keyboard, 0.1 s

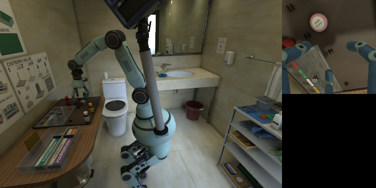R -478 433 923, -10 99 1, 67 7 -74, 76, tips 0 -46 147, 40 23 147, -40 23 147. Base. Camera 516, -1 41 91, 100 2 0

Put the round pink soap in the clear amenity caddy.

> a3 f1 w16 e2 l1
